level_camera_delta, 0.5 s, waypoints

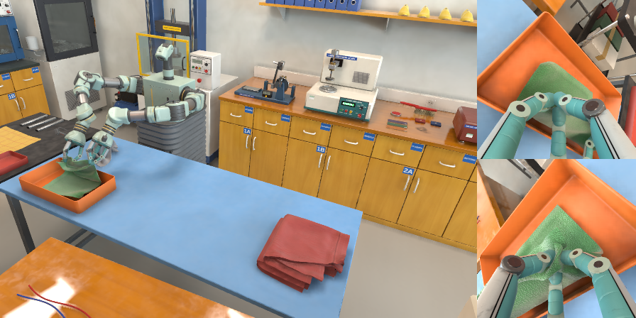R -788 836 1374, -25 70 -67, 6 70 71, 5, tips 0 -8 145, 7 8 146, -12 6 143. L -637 795 1306, -37 70 -61, -52 -70 -48, 0, tips 0 3 146, 3 -7 147, -13 -3 141. Base. Camera 940, 3 50 87, 100 -5 0

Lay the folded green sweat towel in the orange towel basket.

R493511479495500503530t500530478i465476463m532483473 L489518467494500503542t500469475i463526457m530513477 B500500500
